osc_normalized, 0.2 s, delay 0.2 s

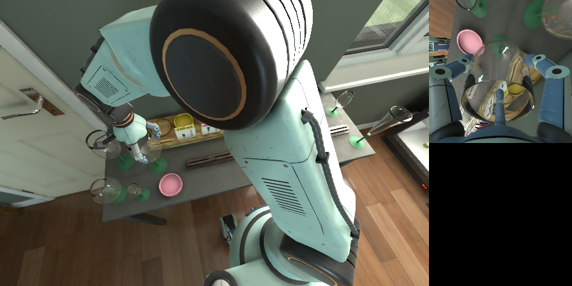R 355 368 188, -1 0 -100, 100 0 -1, 92, tips 0 -58 147, 47 25 147, -46 25 147. Base. Head -14 62. Camera 34 195 717, 45 -11 -88, -24 -97 0

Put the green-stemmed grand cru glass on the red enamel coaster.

[0.005, -0.008, 0.107, 0.000, 0.000, 0.000, -0.09, 0.000, 0.000, 0.000, 0.000, 0.000, 0.000, 0.000, 0.000, 0.000, 0.000, 0.000, 0.000, 0.000, 0.000]
